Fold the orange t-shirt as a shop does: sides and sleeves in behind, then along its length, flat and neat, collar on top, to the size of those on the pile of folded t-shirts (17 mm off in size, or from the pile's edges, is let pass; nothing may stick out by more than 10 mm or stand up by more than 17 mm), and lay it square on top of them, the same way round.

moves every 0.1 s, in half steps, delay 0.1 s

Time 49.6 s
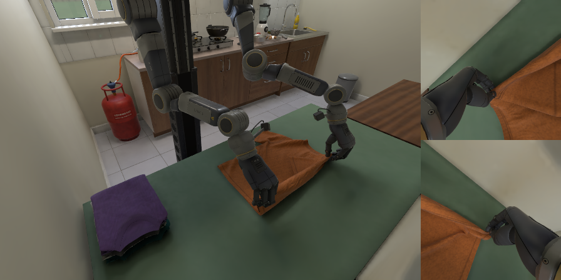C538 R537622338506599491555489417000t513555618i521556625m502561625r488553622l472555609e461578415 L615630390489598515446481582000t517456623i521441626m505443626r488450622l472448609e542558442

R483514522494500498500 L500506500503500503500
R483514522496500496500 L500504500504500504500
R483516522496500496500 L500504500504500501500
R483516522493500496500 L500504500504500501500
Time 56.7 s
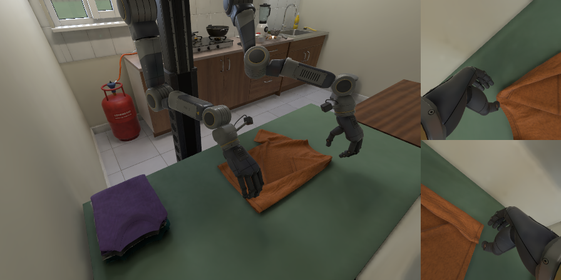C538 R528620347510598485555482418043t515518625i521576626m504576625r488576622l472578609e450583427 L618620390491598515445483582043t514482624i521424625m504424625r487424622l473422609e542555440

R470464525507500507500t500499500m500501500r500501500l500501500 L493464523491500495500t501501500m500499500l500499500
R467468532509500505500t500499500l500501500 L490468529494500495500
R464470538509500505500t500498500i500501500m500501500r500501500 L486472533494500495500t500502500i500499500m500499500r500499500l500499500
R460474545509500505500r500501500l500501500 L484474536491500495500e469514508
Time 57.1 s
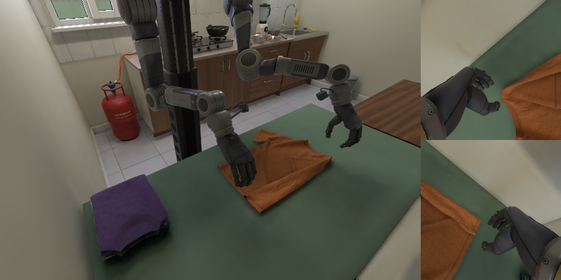C538 R522612352506599491555490417045t515517625i521577626m504577625r488577622l472579609e448584429 L617613395495600508445490583044t515483624i521423625m504423626r487423622l473421609e536558441

R458476548507500507500m500501500r500501500l500501500 L484478539491500495500i500499500m500499500r500499500l500499500
R459482546507500507500r500501500 L484484536493500496500
R466488542507500504500 L485490532494500498500
R475494531506500502500 L487496526497500497500
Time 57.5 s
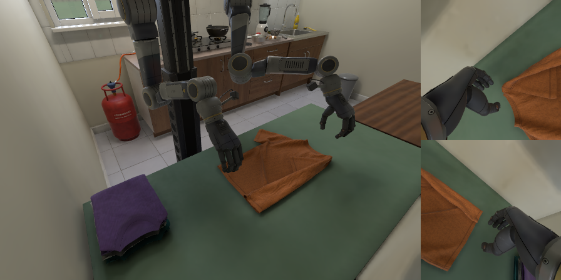C538 R513607362502600497555497417047t515516625i521577626m504578625r488578622l472580609e444585435 L614608402499600502444498583047t515484624i521422625m504422626r487422622l472420610e529562444

R481496521503500503500 L491498519499500499500
R491498510
hold
L499498501
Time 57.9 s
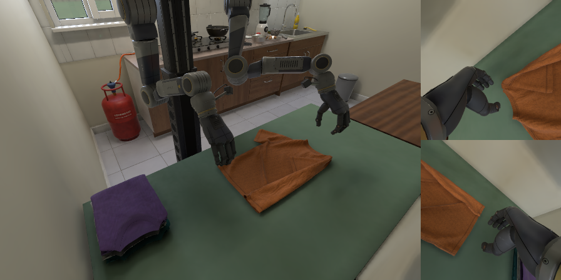C538 R509606367500600500555500417047t515516625i521577626m504578625r488578622l472580609e441585438 L612607406500600500444500583047t515484624i521422625m504422626r487422622l472420610e526564446

hold
L497498500
L493500496499500499500
L485502492497500497500
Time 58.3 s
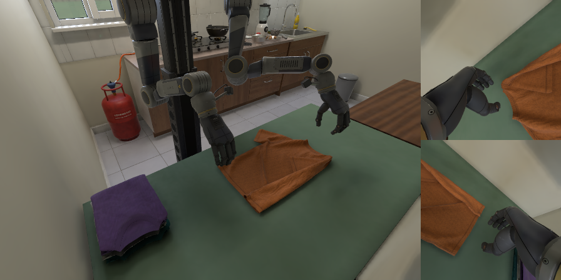C538 R509606367500600500555500417047t515516625i521577626m504578625r488578622l472580609e441585438 L612607406500600500444500583047t515484624i521422625m504422626r487422622l472420610e526564446

L476506484496500496500
L469510478494500498500e469504510
L462514474493500496500e464506514
R497500503 L459518471491500495500
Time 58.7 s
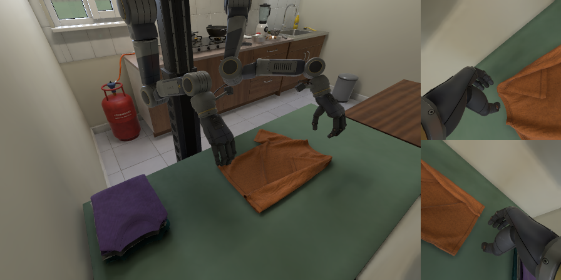C538 R509606367500600500555500417047t515516625i521577626m504578625r488578622l472580609e441585438 L607609402502600496445504583047t515484624i521422625m504422626r487422622l472420610e521566448

L457522473493500493500
L459524474493500493500
L462528477491500495500
L465532480491500495500m500501500
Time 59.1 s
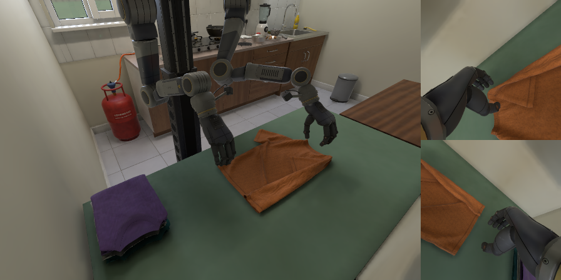C538 R509606367500600500555500417047t515516625i521577626m504578625r488578622l472580609e441585438 L598614395507599490445512583047t515484624i521422625m504422626r487422622l472420610e513569454

L466532481491500495500
L469534483491500495500e480508525
L472534486493500496500
L474536487497500497500
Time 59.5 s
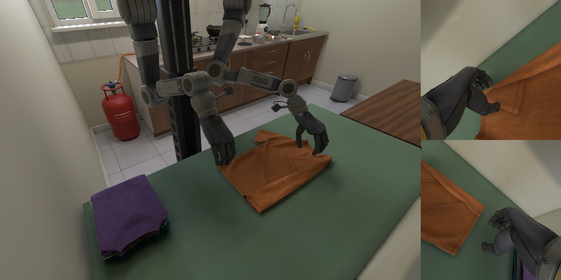C538 R509606367500600500555500417047t515516625i521577626m504578625r488578622l472580609e441585438 L591622390511598484445519581046t515484624i521422625m504423626r487422622l472420610e508572461

L478536491499500499500
L483534493
L489526498
L493516499
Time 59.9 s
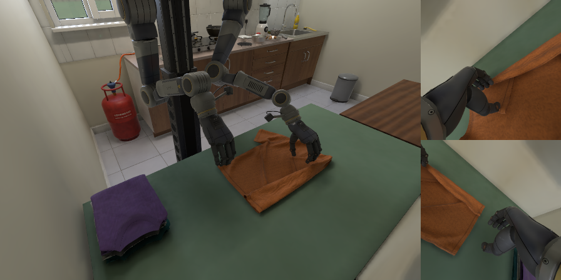C538 R509606367500600500555500417047t515516625i521577626m504578625r488578622l472580609e441584438 L587630388511598483446521581046t515484624i521422625m504423626r487422622l472420610e507573464

L496508502
hold
L499498501
hold
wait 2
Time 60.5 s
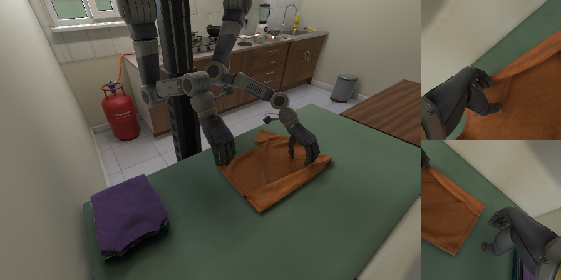C538 R509606367500600500555500417047t515516625i521577626m504578625r488578622l472580609e441584438 L586632388511598483446521581046t515484624i521422625m504423626r487422622l472420610e507573465

hold
L499500501
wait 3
L499500501
hold
L500500503
L501500501
hold
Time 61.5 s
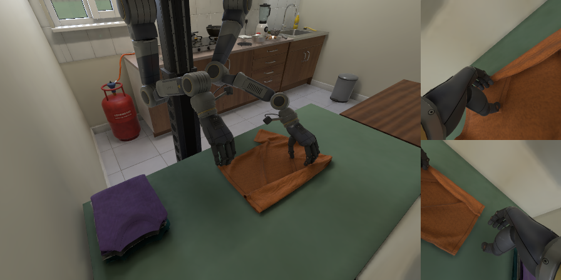C538 R509606367500600500555500417047t515516625i521577626m504578625r488578622l472580609e441584438 L586632388511598483446521581046t515484624i521422625m504423626r487422622l472420610e507573465

L499500501
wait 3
L500500503
L500502503
L499502501
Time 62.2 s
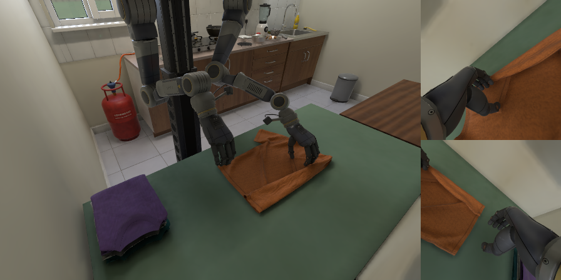C538 R509606367500600500555500417047t515516625i521577626m504578625r488578622l472580609e441584438 L586632388511598483446521581046t515484624i521422625m504423626r487422622l472420610e507574465

L499502501
L499504501
hold
L500502503
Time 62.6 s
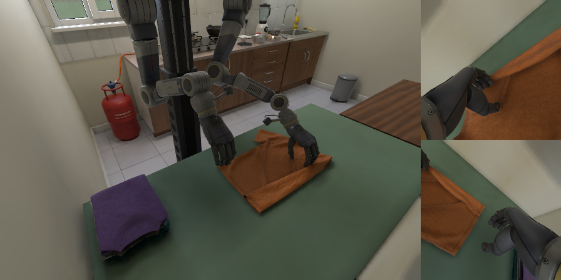C538 R509606367500600500555500417047t515516625i521577626m504578625r488578622l472580609e441584438 L586633388511598483446521581046t515484624i521422625m504423626r487422622l472420610e507574465

L500504503
Lt500499500
hold
hold
Lt501500500
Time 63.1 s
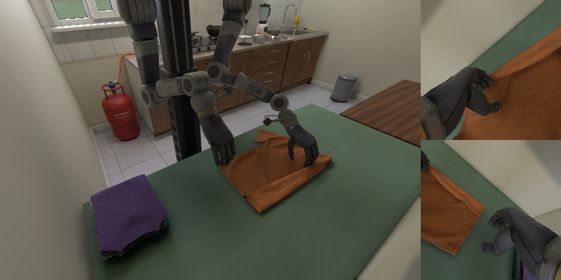C538 R509606367500600500555500417047t515516625i521577626m504578625r488578622l472580609e441584438 L586634388511598483446520581046t515484624i521422625m504423626r487422622l472420610e508574465

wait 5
L499502504
L498502509
L498502511
L501500514
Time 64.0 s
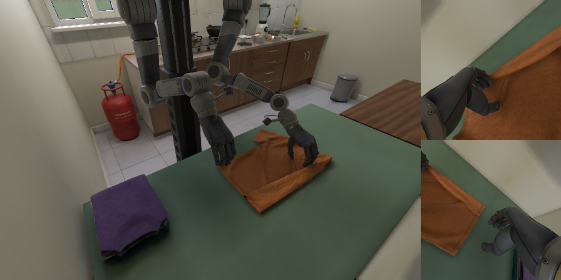C538 R509606367500600500555500417047t515516625i521577626m504578625r488578622l472580609e441584438 L586634389511598483446521581044t516482624i521422625m504423626r487422622l472420610e507574466

L500500516t499503500
L500500518t498504500
L500500518
L501500517
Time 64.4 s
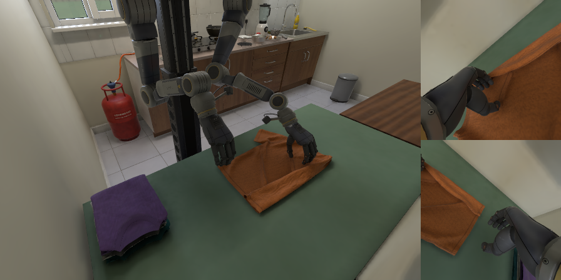C538 R509606367500600500555500417047t515516625i521577626m504578625r488578622l472580609e441584438 L586634392511598483446521581044t516482624i521422625m504423626r487422622l472420610e507575469

L502500515t498504501
L502500515
L501500514t498504501
L502500515
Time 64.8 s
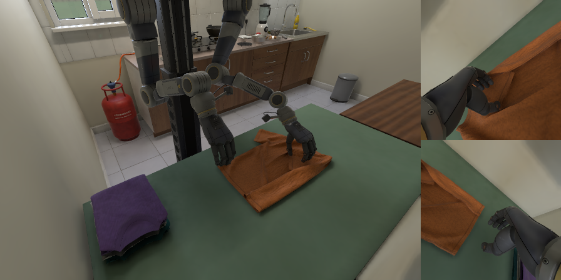C538 R509606367500600500555500417047t515516625i521577626m504578625r488578622l472580609e441584438 L586634395511598483446521581045t516482625i521422625m504423626r487422622l472420610e507577472

L504502517
L502502515t498504500
L501502514t497504500
L502502510
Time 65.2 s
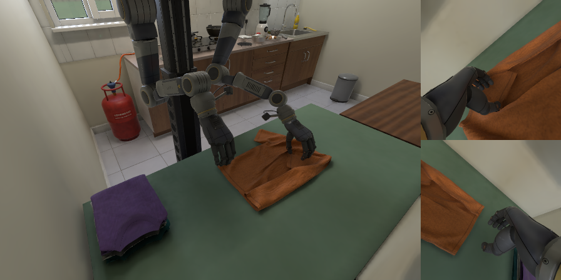C538 R509606367500600500555500417047t515516625i521577626m504578625r488578622l472580609e441584438 L587634397511598483445521581045t516483625i521422625m504423626r487422622l472420610e508578474

L503502508t497505499
hold
hold
Lt497505500
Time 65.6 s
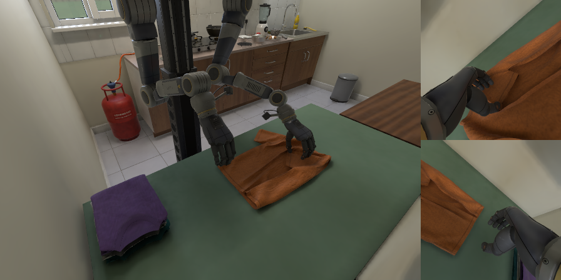C538 R509606367500600500555500417047t515516625i521577626m504578625r488578622l472580609e441584438 L587634398511598483445520581046t515484624i521422625m504423626r487422622l472420610e508578475

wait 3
R499500504 L500492503
R496500507m500499500 L500484503501500499500t498503501
R494500510499500499500 L499472504503500500500
R492502512 L499462504503500503500t502497500
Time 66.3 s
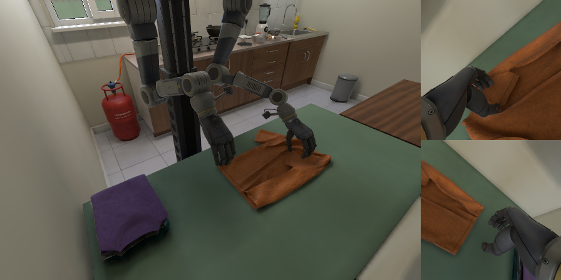C538 R509607368500600500555500417047t515516625i521577626m504578625r488578622l472580609e441584439 L588632399512598483445520581050t513488624i521422625m504423626r487422622l472420610e508578475

R491504513497500497500 L498460509503500503500t502496500e489490479
R491504513 L494462516503500503500
R494504513 L487464526503500503500
R497506513497500500500 L482466535503500503500
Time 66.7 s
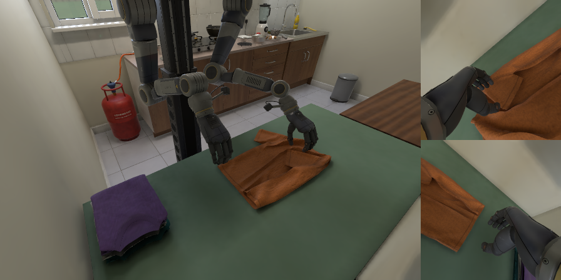C538 R507608370501600498555498417047t515516625i521577626m504577625r488578622l472580609e438584443 L587624401510599486445517582047t514484625i521422625m504423626r487422622l472420610e505576473

R498506514 L477470544503500503500
R498506514499500499500 L472472550503500503500
R498508514 L469476553503500503500
R498508514499500499500 L468480554504500504500e458484514
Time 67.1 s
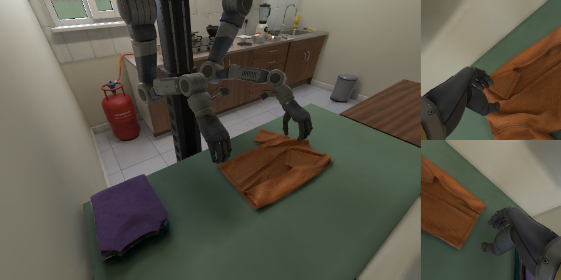C538 R507609373502600497555497417047t515516625i521577626m504577625r488578622l472580609e436584445 L582617410508599488445515582046t514484625i521422625m504423626r487422622l472420610e500576479

R498508514499500499500 L468486554e447470493
R498508514499500499500 L466492553504500501500e442460478
R497510516499500499500 L468496549504500501500e446458476
R497512516 L467498546504500504500e455458479
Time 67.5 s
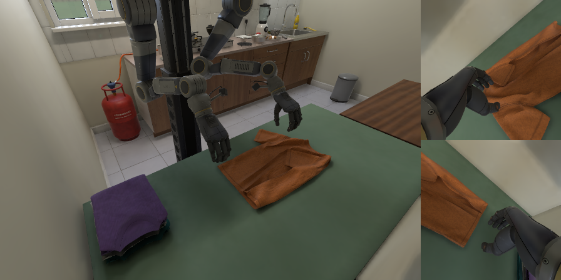C538 R506611376503600496555495417047t515516625i521577626m504577625r488578622l472580609e433584448 L575614421507599490444512582046t514484625i521422625m504423626r487422622l472420610e489570479

R497512519499500499500 L466500545e458458481
R498514520 L467500543503500503500e461460484
R497514519499500499500 L468500539e466462484
R497512516 L474500533503500500500e473462482
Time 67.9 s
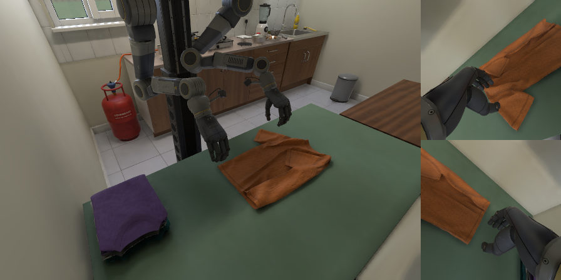C538 R506614379503600495555494417047t515516625i521577626m504577625r488578622l472580609e430583451 L568614431505600492444509582046t514484625i521422625m504423626r487422622l472420610e479561475

R498508511 L482500524503500500500e483470483
R499506507 L487500515501500501500e491480486
L494500510e497490492
R500500503
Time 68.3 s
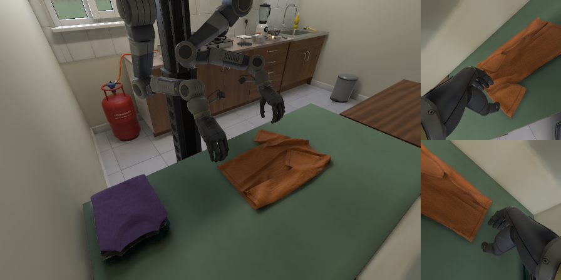C538 R505616381504600495555493417047t515516625i521577626m504577625r488578622l472580609e428582453 L563614436505600494444508583046t514484625i521422625m504423626r487422622l472420610e474555472

hold
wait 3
L500500500
hold
R500498503497500500500
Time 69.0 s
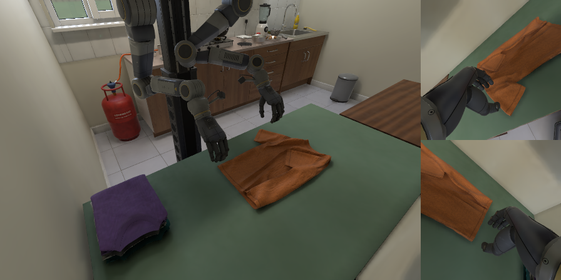C538 R505616381504600495555494417047t515516625i521577626m504577625r488578622l472580609e428582453 L563614437504600494444507583046t514484625i521422625m504423626r487422622l472420610e474554472

hold
R500500503500500500500
hold
R500502503 L499504504500498500500e497492492
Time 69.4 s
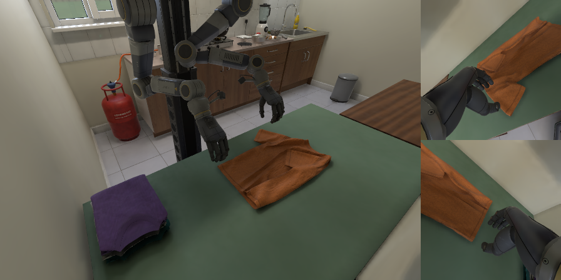C538 R506616382504600494555493417047t515516625i521577626m504577625r488578622l472580609e428582454 L563614437504600494444507583046t514484625i521422625m504423626r487422622l472420610e474554472

R503504505 L496508507500492500500e495480482
R509508508 L493514507500486500500e490468472
R510514509 L491520508500482500500e487466478
R512520511 L491526510500478500500e486468485
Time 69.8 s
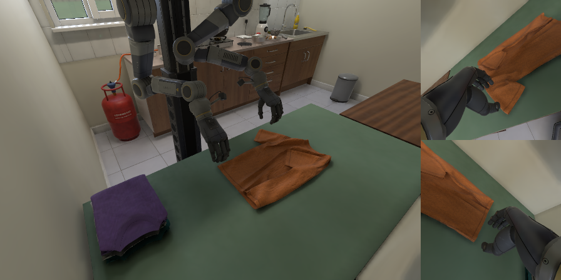C538 R507618382504600494555493417047t515516625i521577626m504577625r488578622l472580609e428582453 L563617438505600495438507578046t514484625i521422625m504423626r487422622l472420610e473550468

R513524512 L491530510500474500500
R513526512 L489534512500472500500
R510530509 L489534509500472500500e488492513
R507532507 L491534508500478500500e487516545
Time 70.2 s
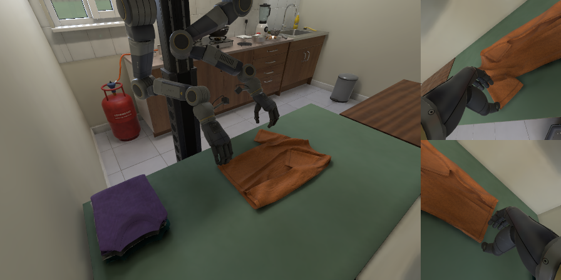C538 R510624384504600494555493417047t515516625i521577626m504577625r488578622l472580609e428582453 L560624440505600496424507564046t514484625i521422625m504423626r487422622l472420610e470544465

R506530508 L493536507500484500500e492532560
R505528507 L498532506500490500500e500538564
R503528505 L499526504e505538561
R503522503 L500520500e505526537
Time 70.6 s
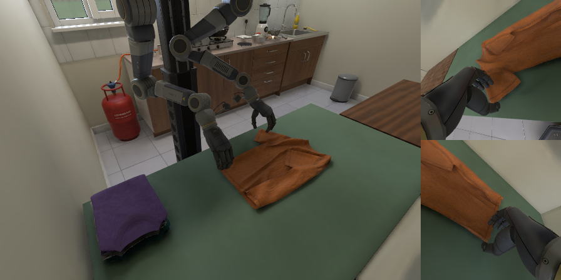C538 R511631385504600494555493417047t515516625i521577626m504577625r488579622l472580609e428582452 L559631441506600496417507556046t514484625i521422625m504423626r487422622l472420610e469549477

R500514503 L500514500
R499506501
hold
hold
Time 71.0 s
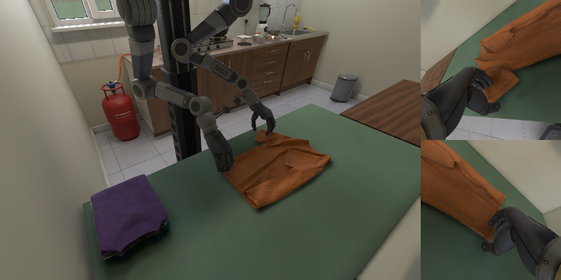C538 R511634385504600494555493417047t515516625i521577626m504577625r488578622l472580609e428582452 L559634440506600496417507556046t514484625i521422625m504423626r487422622l472420610e470553482

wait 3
L500500500
R500500500 L500502500
R500502500 L500504500
R500502503 L500504500
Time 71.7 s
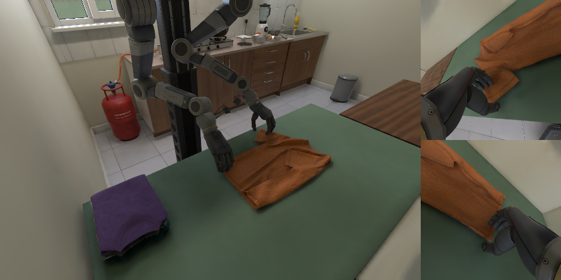C538 R511634385504600494555493417047t515516625i521577626m504577625r488578622l472580609e428582452 L559634440506600496417507556046t514484625i521422625m504423626r487422622l472420610e470553481

L501504501
R500500503 L500504503
R499502501 L499506501
hold
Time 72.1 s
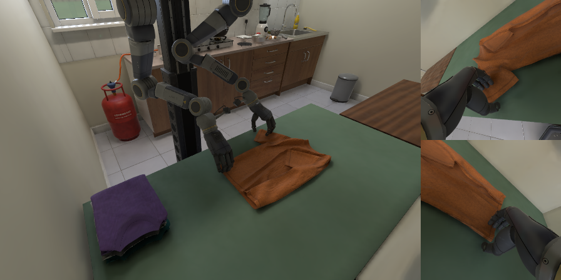C538 R511634385504600494555493417047t515516625i521577626m504577625r488578622l472580609e428582452 L559635440506600496417507556046t514484625i521422625m504423626r487422622l472420610e470554482

R499502501 L499504501
R501502501 Lt501500500
R501502501
L501504501
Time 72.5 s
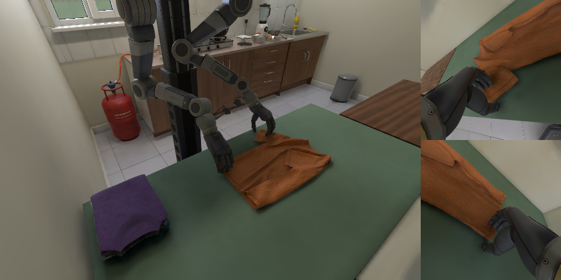C538 R511635385504600494555493417047t515516625i521577626m504577625r488578622l472580609e428582452 L559635440506600496417507556046t514484625i521422625m504423626r487422622l472420610e470554481

hold
hold
L499504501t501499500
R500500500501500501500 L500506500500502500500
R500504500504500504500 L500506500502506504500
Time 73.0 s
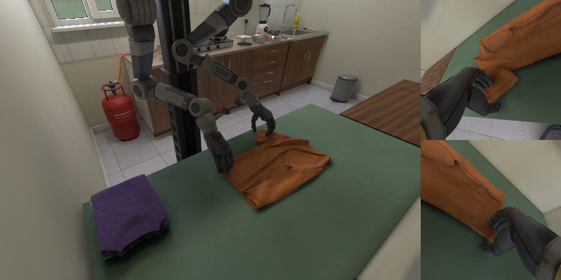C538 R511635385504600494555493417047t515516625i521577626m504577625r488578622l472580609e428582452 L560635440505600497417506556047t515484624i521422625m504423626r487422622l472420610e470554481

R501506501506498505500 L500506500503508505500
Rt500501500 Lt500499500
L500504500
Rt501501500
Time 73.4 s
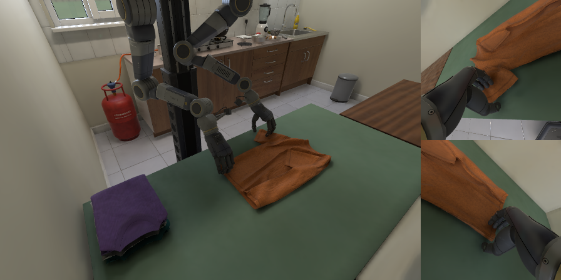C538 R511636385501600497556497417047t515516624i521577626m504577625r488578622l472580609e430583451 L560636440503600498419503559046t516484624i521422625m504423625r487422622l472420610e472556481

R500504500i500500499m500501500 Lt499498500
L500506500
hold
R500504503
Lm500499499
hold
Rt501502500 Lt499498499m500499500
Rm501501501
Lt499497500m500500501
hold
Rm500501500 Lt498497500
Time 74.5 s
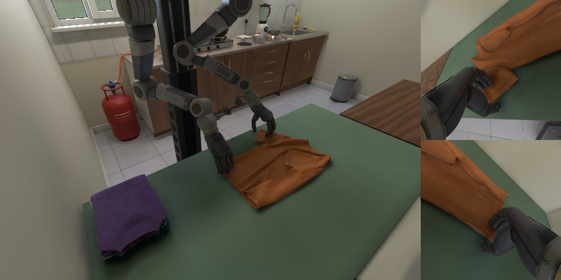C538 R511636385501600497556497417047t515516624i521578625m504577625r488578622l472580609e430583451 L560636440503600498419503559047t515484624i521422625m504422625r487422622l472420610e472556481

Rt500503500m500499500r500494500l500494500 Lt499497500i500501500m500501500r500506500l500506500
R501506501t501510499i500496500m500497499 Lt500489499i500505500m500503500
Rt501518497i500492499m500495499 Lt501480497i500510499m500505499
Rt502524495i499489499m500494499r500498500l500498500 Lt501474494i500512498m500507498r500502500l500502500
R500504500t502525493i499488498m500492499r500497500l500497500 Lt501482496i500510499m500507499r500504500l500504500
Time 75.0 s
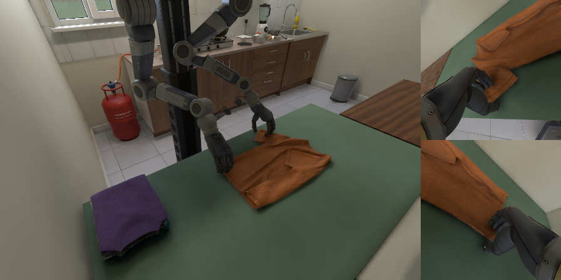C538 R511636385501600498556497417038t515521624i521574625m504575625r488573622l472575609e430583451 L560636440503600498419503559035t515477624i521427625m504425625r487427622l472425610e472556481

Rt499489502i500503501m500500501r500501500l500501500 Lt499513503i500496501m500500501r500499500l500499500
Rt499488504i501503501r500496500l500496500 L496504502t499513504i500496501r500503500l500503500
R499504504t499494503i500501501m500500501r500495500l500495500 L495506503t499505502i500499501m500500501r500504500l500504500
Rt500495501i500502501r500499500l501500500 Lt500497500
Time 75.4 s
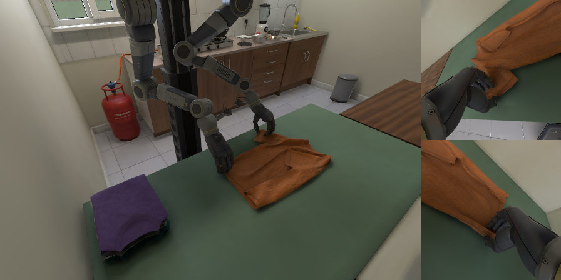C538 R511636385501600497556497417027t515528623i521569624m504571624r488571622l472573609e430583451 L560636440503600498419504559025t516471623i521431625m504429625r487429622l472427610e472556482

Rt500494501r500503500l500503500 Lt500499500m500501500
R499506501t500499500i500501500m499500500r500498500l500498500 Lt500495499i500504499m500502499r500502500l500502500
Rt500505500i500498500m500499500 L499508501t500493499i500505499m500503500
Rt501515496i500493498m500497499 Lt501486496i500508498m500504499
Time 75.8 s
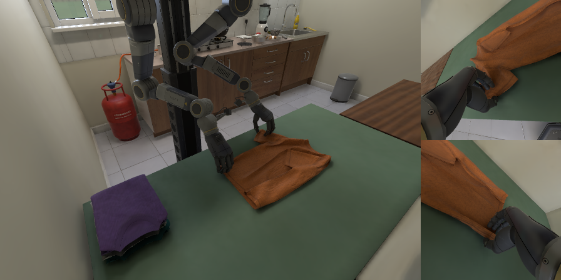C538 R512636385502600497556497417028t515527624i521569625m504570625r488570622l472572609e430583450 L560636440503600498419504559024t515470623i521432625m504429625r487434622l472432610e472556482

Rt503527490i500486496m500494498 Lt502480492i499513496m500507498
Rt504532486i500483494m500491497r500499500l500498500 Lt502484494i499512497r500502500l500502500
Rt501514495i500491498m500494499r500498500 Lt500495499i500506499m500504500
R499504504t500503500i500495500m500498501r500497500l500497500 Lt500501502i500504500r500502500l500502500
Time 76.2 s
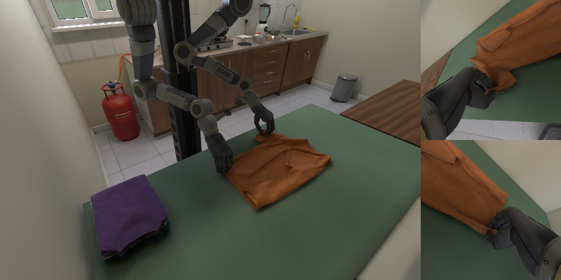C538 R512636385501600497556497417001t517547618i521560623m504565623r488566622l472568609e430583451 L560636440503600497419504559001t517453618i520439623m504435623r487435622l472433610e472556482

Rt499499501i500496500r500496500l500497500 Lt499504502i500502500r500503500l500503500
Rm500498500r500496500l500496500 L496508502i500503500
Rt499498502i500497500 Lt499505502i500502500m500501501r500503500l501503500
Rt501505499i499494499m500497500 Lt500498499i500505499m500502500
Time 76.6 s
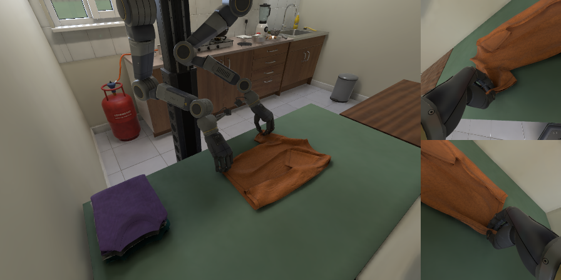C538 R511636385502600497556497417001t516546619i521560624m504563624r488562622l472564609e430583451 L560636440504600497419505559003t516456620i521439624m504436624r487438622l472437610e472556482

Rt501509497i499493498m500497500r500499500l500499500 L495506503t501490496i500508498m500504499
Rt503519490i499487495m500494498r500498500l500498500 Lt503480490i500513495m501507498
Rt503518491m500494498r500498500 Lt503478488i499516494m501508497
Rt504526485i500482492m500492497r500498500l500498500 Lt504475485i499519492m500507497r500501500l500501500
